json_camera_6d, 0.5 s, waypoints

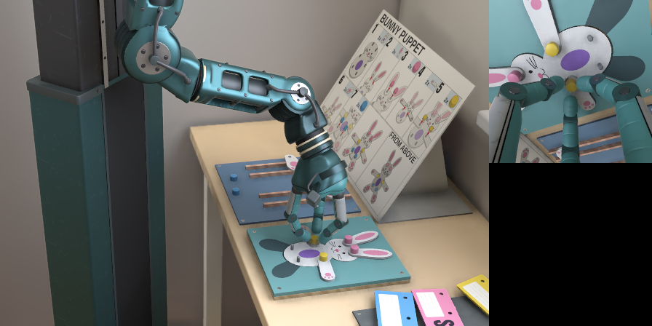R 125 120 1430, -2 88 48, -75 -33 57, 19, tips 0 -18 153, 15 9 152, -15 9 152. Base. Camera 831, 3 -87 -48
{"arm": {"position": [0.125, 0.120, 1.430], "rotation": [-0.660, 0.348, -0.666, -0.751, -0.330, 0.572], "gripper": 0.019, "thumb": [0.000, -0.018, 0.153], "index": [0.015, 0.009, 0.152], "middle": [-0.015, 0.009, 0.152]}, "base": [0.000, 0.000, 0.000]}

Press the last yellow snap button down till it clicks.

{"arm": {"position": [0.125, 0.115, 1.427], "rotation": [-0.661, 0.348, -0.664, -0.750, -0.333, 0.572], "gripper": 0.018, "thumb": [0.000, -0.015, 0.153], "index": [0.013, 0.008, 0.152], "middle": [-0.014, 0.008, 0.152]}, "base": [0.000, 0.000, 0.000]}
